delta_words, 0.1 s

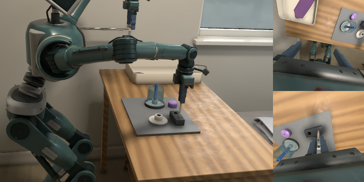R 234 563 1285, 1 100 1, 18 1 -98, 12. L -3 339 1676, 0 100 0, 19 0 -98, 110. Base. Camera 691, 3 39 92, 100 -7 0

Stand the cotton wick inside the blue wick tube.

R right 0 tipaway 0 close 5 B500500500
